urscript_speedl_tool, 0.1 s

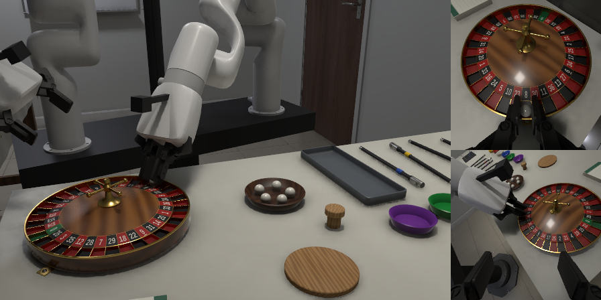R -308 211 683, 77 63 -8, -33 29 -90, 89. L -130 302 675, -30 78 -55, -88 0 48, 17. Camera 1155, -1 37 93, 100 2 0

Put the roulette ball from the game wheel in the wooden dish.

speedl(in_tool([0.000, 0.000, 0.000, 0.00, 0.00, 0.00]), a=5) # right
rq_move(0) # right
speedl(in_tool([0.049, -0.003, -0.060, 0.00, 0.00, 0.00]), a=5) # left
rq_move(228) # left
